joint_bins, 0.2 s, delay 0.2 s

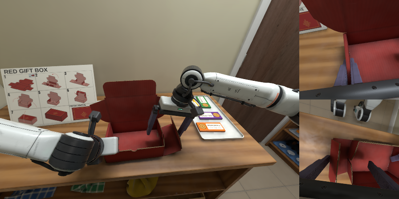R joints 87 42 -82 104 -84 84 -116, 453 -117 62, 1 25 -97, 3 97 25, 128. L joints 112 31 -124 132 -128 69 -69, 451 120 24, 58 -1 -82, -2 -100 0, 9. Torso joints 282. Base. Camera 157 -12 448, 81 -11 -57, -14 -99 0

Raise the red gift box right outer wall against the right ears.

121 128 120 129 115 125 127 255 126 128 127 127 125 127 129 0 131 128 128 128
